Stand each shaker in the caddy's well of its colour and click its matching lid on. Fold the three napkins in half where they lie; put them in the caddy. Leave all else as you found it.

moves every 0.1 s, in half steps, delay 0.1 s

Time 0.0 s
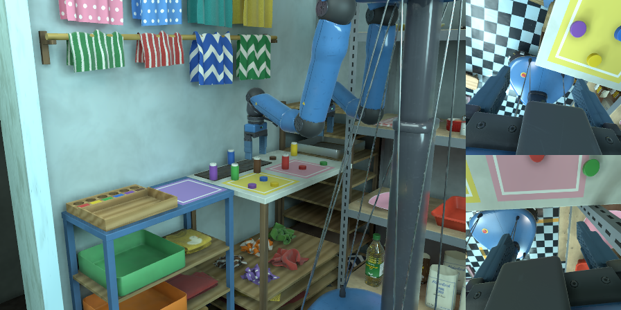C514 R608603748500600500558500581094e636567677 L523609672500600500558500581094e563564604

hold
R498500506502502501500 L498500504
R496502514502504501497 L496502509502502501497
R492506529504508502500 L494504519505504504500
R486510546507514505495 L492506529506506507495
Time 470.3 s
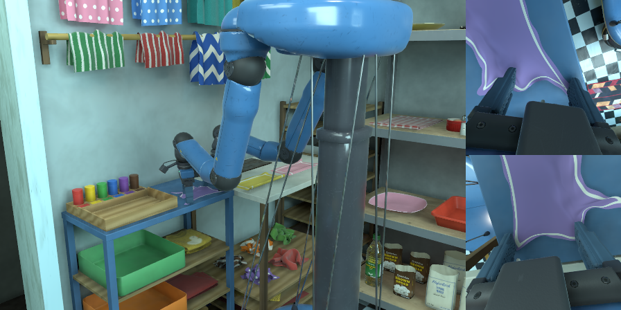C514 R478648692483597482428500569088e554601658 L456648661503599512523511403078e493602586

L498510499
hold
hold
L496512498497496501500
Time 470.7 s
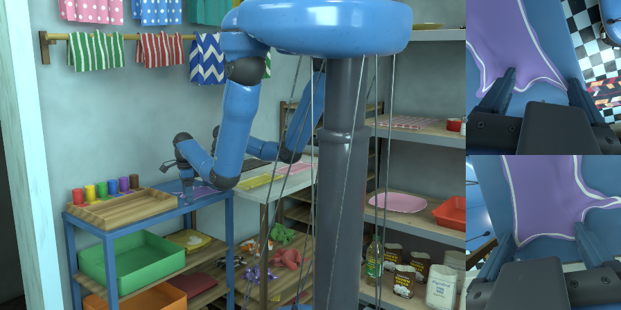C514 R478648692483597482428500569088e554601658 L456648661504599510522509403078e493602587

L496514500492494503500
L496514500491496500500
L496516498492498499500
L498516499493498497500
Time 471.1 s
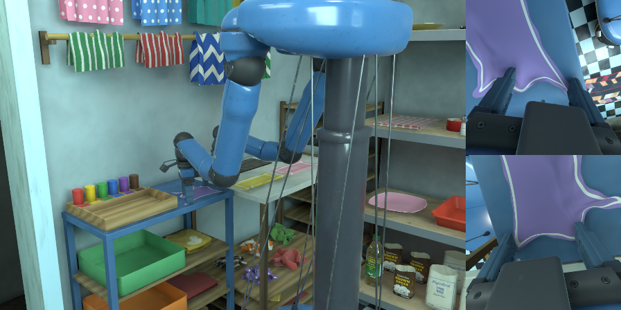C514 R478648692483597482428500569088e554601658 L455648661503600504525503403078e492601589

L498516499494500498500
L498518499496502498500
L498520499496500498500
hold
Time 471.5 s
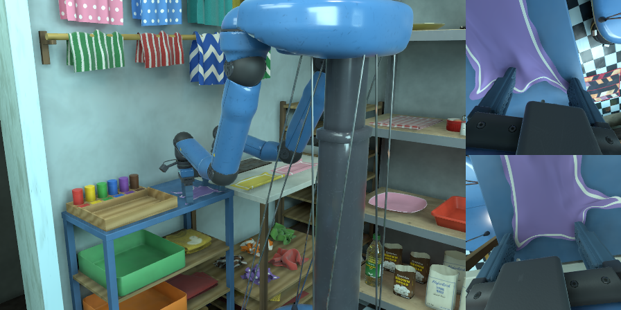C514 R479648691483597482428500569088e554601658 L455649661503600501525500403078e491600591

hold
L496520498494496498500
L496520498494492498500
L494520498494490498500
L491520496494490498500
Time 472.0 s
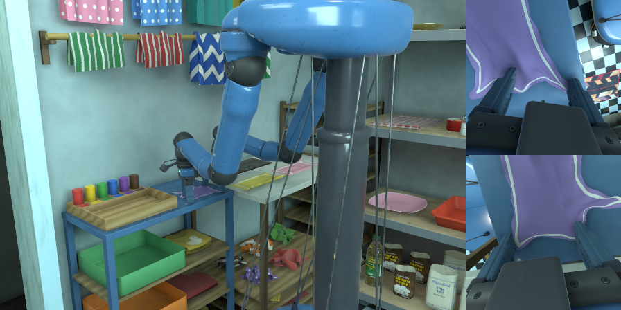C514 R479648692483597482428500569088e554600658 L455649661503600501528500404078e491600592

L491520496494488498500
L491520496494488498500
L490520493494488498500
L490520493494488498500
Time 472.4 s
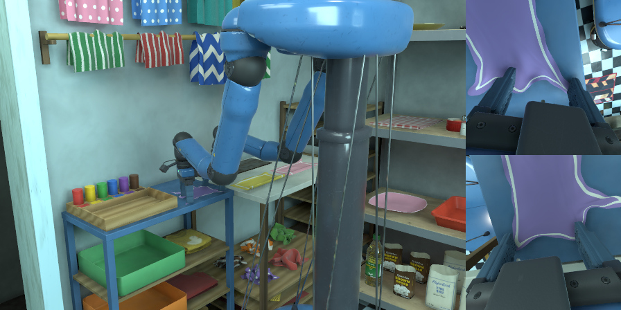C514 R479648692483597482428500569088e554600658 L454649661503600501534500406079e491600592

L490520493494488498500
L490520493494488498500
L490520493494488498500
L490520493494488498500
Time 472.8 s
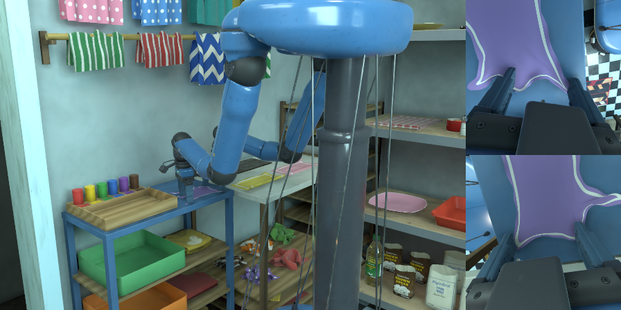C514 R479648692483597482428500569088e554601658 L454649661504600502540500408079e490600592

L490520493494488498500
L491520492494488498500
L491520492494488498500
L491520492494486498500
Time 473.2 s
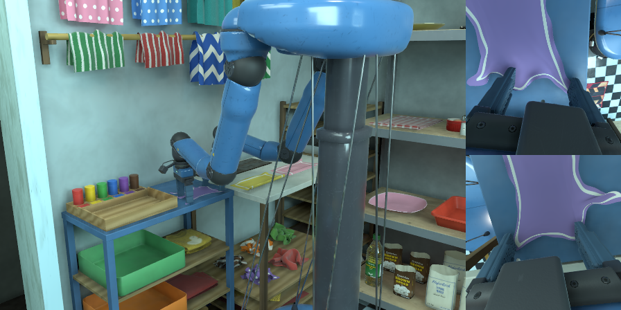C514 R479648692483597482428500569088e554601658 L453649661504600502546500411079e490600592

L491520492494488498500
L491520492494488498500
L491520492494488499500
L492520492494488499500
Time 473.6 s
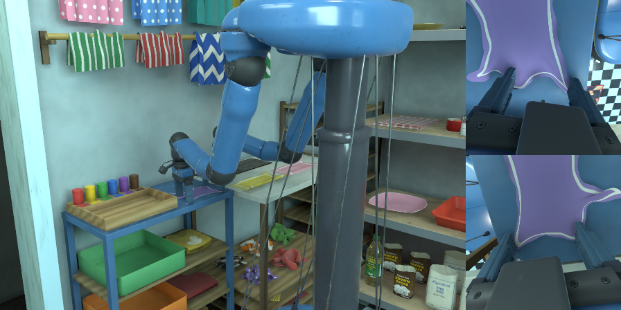C514 R479648692483597482428500569088e554601658 L452649661504600502552500415079e490600592

L492520492
hold
hold
hold
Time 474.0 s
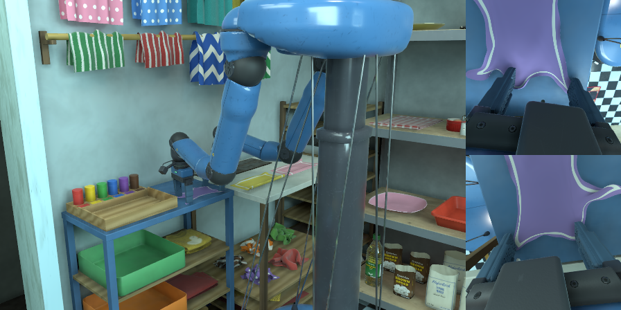C514 R479648692483597482428500569088e554601658 L451649661503600502556500417079e490600592

hold
L495518496496496498500
L497518497498498499500
L496518498500500500500
L495518496502500501500
L495518496503502503500
L495520496503504503500
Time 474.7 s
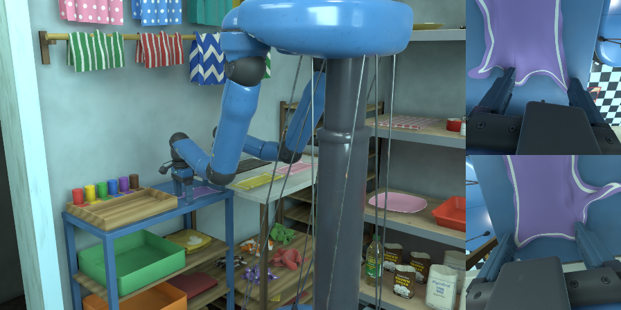C514 R479648692483597482428500569088e554601658 L451649661503600503556501417078e490600591

L493520495502506501500
L492520494502508501500
L492520494501508503500
L492520494503508503500
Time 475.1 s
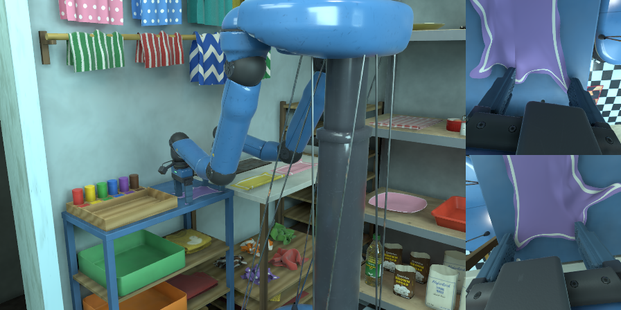C514 R479648692483597482428500569088e554601658 L451649660503600503553500415079e490600591

L492520494504510502500
L492520494504510502500
L492520494503508503500
L492520494503508503500
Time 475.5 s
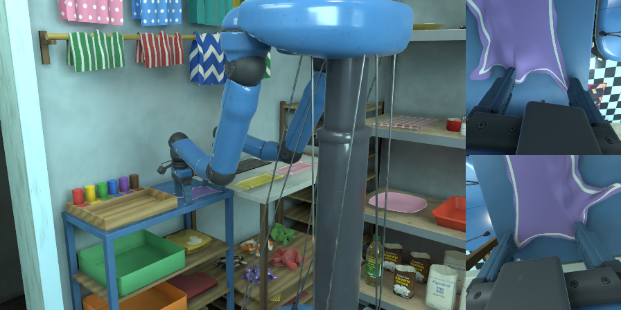C514 R479648692483597482428500569088e554601658 L451649660504600503548501412079e490600591

L492520494503508503500
L492520494503508503500
hold
hold
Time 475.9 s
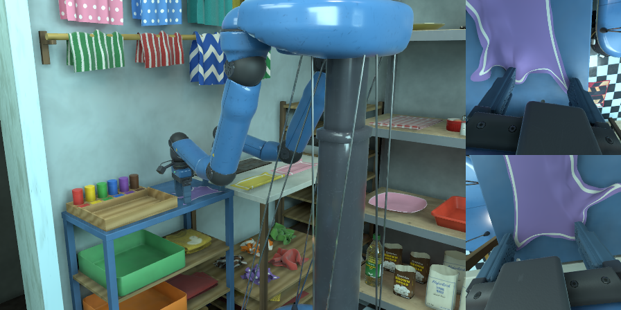C514 R479648692483597482428500569088e554601658 L451649660503600502545501411078e490600591

R502508501500500500500 L496514498502502501500
R500504500 L499508502500500500500
R500500500 L499504502
R501494498500500500500 L500498500
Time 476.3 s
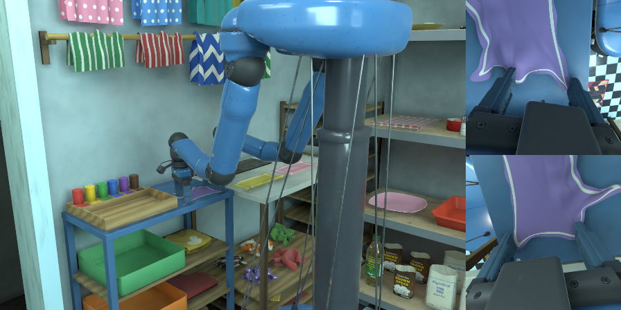C514 R478648691483597482428500569089e554601658 L451649660504600502545500411078e490600591

R500490500 L500492500502500501500
R500486500 L500488500
R500482500 L500490500
R497482501500498500472 L500492500
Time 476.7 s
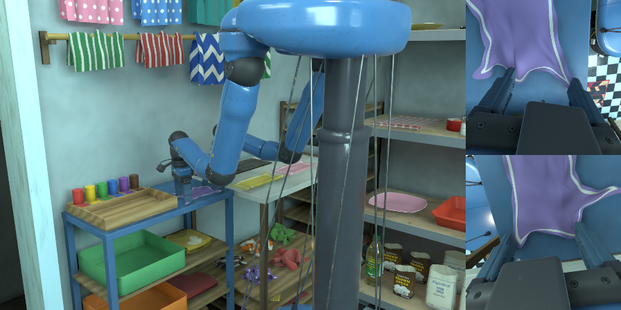C514 R479646691482597482428500569089e554601658 L451647660503600502545501411079e490600591

R492486503503494499500 L499488502
R487492505505488498500 L498486506500500500469
R482496507506482496500 L493488510500498500500
R480498511509476495500 L491492516
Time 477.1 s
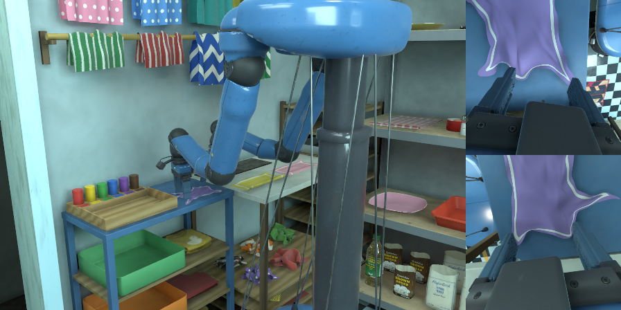C514 R476643692485597483423499564077e552600659 L450644661503600503545501411079e490600592

R477500512509474495500 L489496519499496502500
R477500512508476497500 L489498521499496502500
R477498512510476498500 L487498520499496502500
R476498511511474496500 L487498520499496502500
